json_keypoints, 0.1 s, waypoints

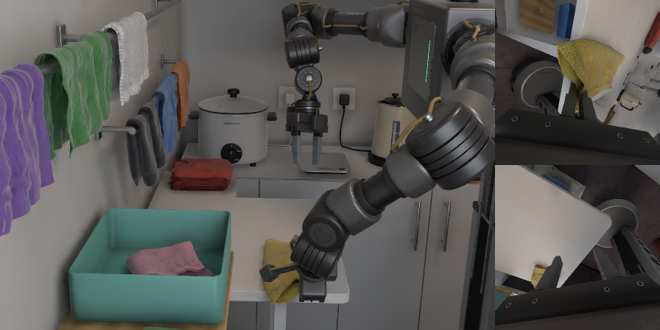R 369 -160 130, 0 31 -95, -77 -61 -19, 60. L 392 332 24, 0 -74 -67, -1 -67 74, 8. Base. Camera 497 1540 645, 2 -95 -30, -100 -2 1
{"right": {"points": [369.8, -197.7, 244.5, 399.9, -136.3, 138.2, 338.6, -184.6, 122.7]}, "left": {"points": [392.7, 421.1, 103.9, 392.3, 322.6, 34.0, 392.4, 341.5, 13.1]}, "base": [0.0, 0.0, 0.000]}

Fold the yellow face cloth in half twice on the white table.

{"right": {"points": [369.3, -197.3, 244.6, 400.5, -136.3, 138.4, 339.0, -184.1, 122.6]}, "left": {"points": [391.6, 400.3, 141.8, 392.0, 313.5, 57.8, 391.8, 335.2, 40.1]}, "base": [0.1, 0.0, 0.000]}
